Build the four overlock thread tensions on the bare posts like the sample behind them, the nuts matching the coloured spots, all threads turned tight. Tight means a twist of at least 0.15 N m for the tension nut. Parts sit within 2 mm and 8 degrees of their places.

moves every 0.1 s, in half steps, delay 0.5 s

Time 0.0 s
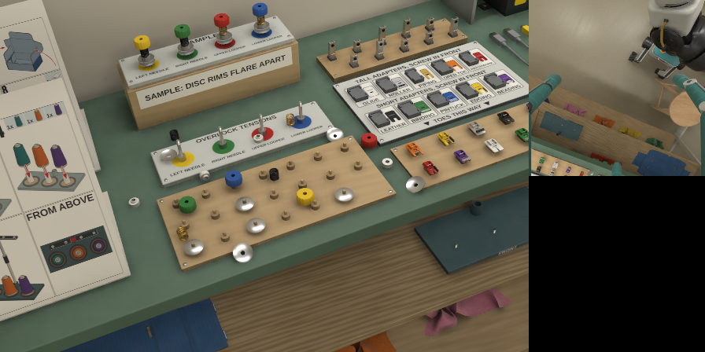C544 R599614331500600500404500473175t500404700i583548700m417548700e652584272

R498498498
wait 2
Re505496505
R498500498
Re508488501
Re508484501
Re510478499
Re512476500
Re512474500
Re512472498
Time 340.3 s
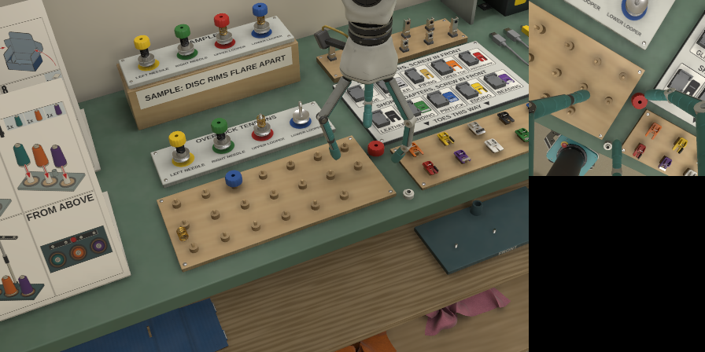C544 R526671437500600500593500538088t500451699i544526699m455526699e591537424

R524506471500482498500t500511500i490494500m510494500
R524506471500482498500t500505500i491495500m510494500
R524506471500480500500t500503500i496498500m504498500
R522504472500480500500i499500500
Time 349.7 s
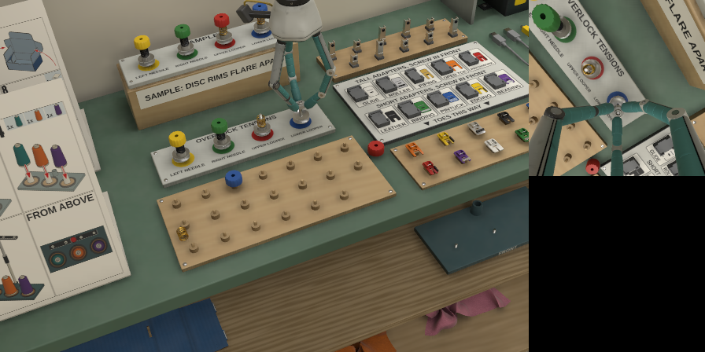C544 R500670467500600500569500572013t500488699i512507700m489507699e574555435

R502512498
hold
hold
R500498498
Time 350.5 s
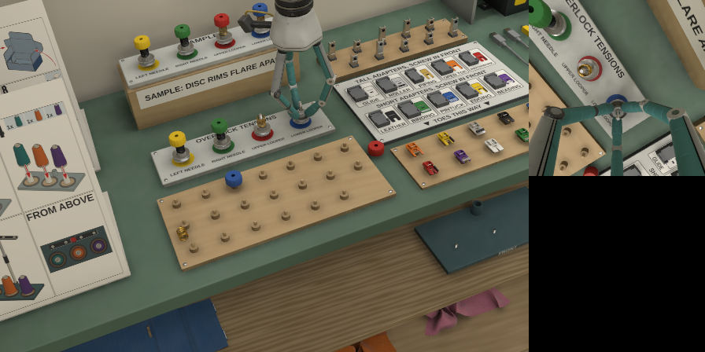C544 R500675467500600500569500572013t500488699i512507700m488507699e573557436

Rm499501500
Rt500498500i502501500m498501500
Rt500498500m497501500
Rt500497500i503502500m497502500
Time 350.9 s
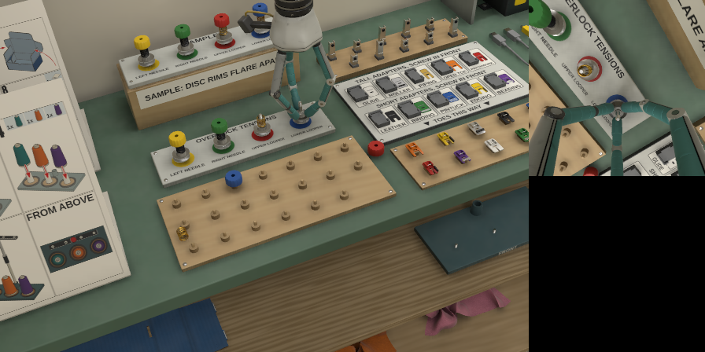C544 R500675467500600500569500572013t500488699i512507700m488507699e573557436

Rt500493500i507504500m492504500
Ri508504500m492505500
Rt500496500i503502500m497502500
Ri500499500m501500500
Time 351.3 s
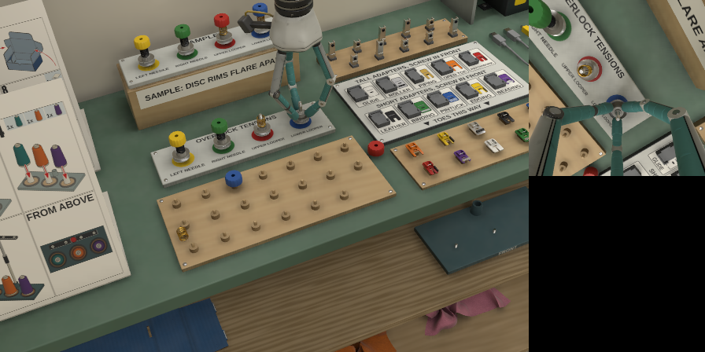C544 R500675467500600500569500572015t500487699i513508699m488507699e573557436

R500494498
R500490498i499499500
R492482485500498500500
R475476459500494500500
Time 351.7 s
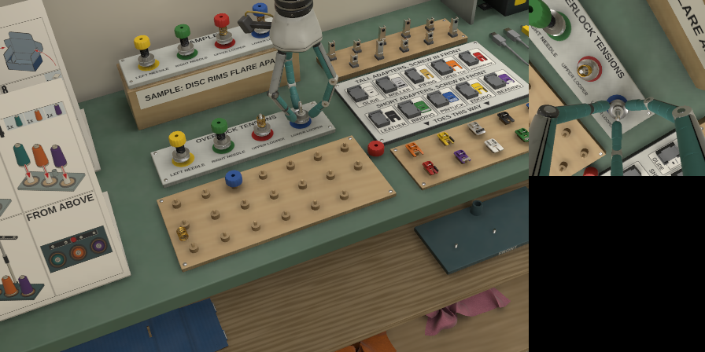C544 R500675467500600500569500572030t500480699i519511699m481511699e573557436

R454474432500488500500
R436480413500484500500e467514506
R430486402500482500500
R426494400500482500500
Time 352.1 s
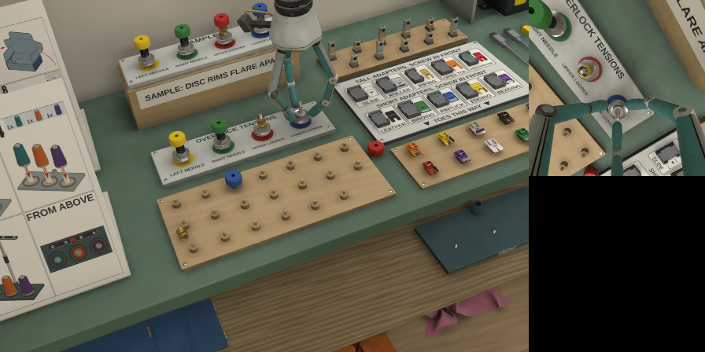C544 R500675467500600500569500572030t500479700i519510699m481511699e573557436

R426496398500484500500
R426500398500484500500
R426502398500482500500
R426502398500482500500
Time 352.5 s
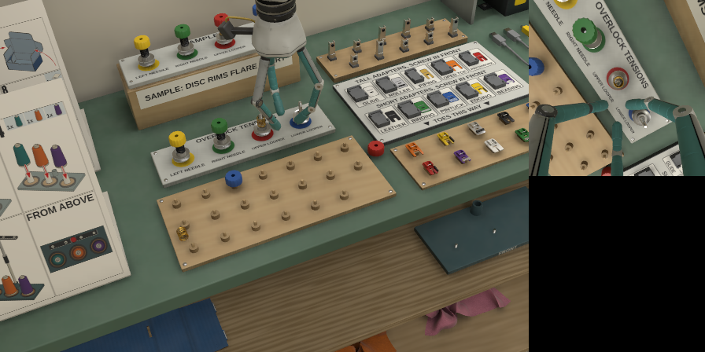C544 R492671456500600500564500577030t500479700i519510699m481511699e571556436

R426504398500482500500
R426504398500482500500
R428504398500482500500
R428502400500484500500
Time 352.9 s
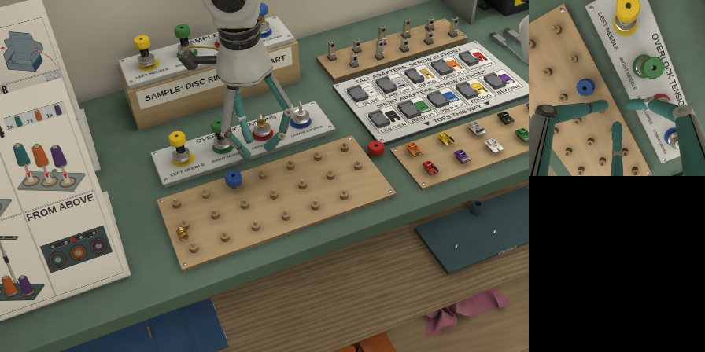C544 R479671439500600500556500583030t500479700i518510699m481511699e562560437

R433504405500484500500
R440506416500486502500
R457506438500490502500
R478502465
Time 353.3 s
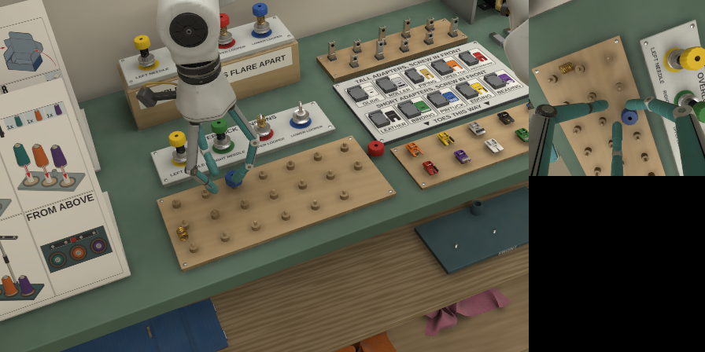C544 R466672422500600500546499589030t500479700i518510699m481511699e551569438

R494498485500498500500
hold
hold
hold
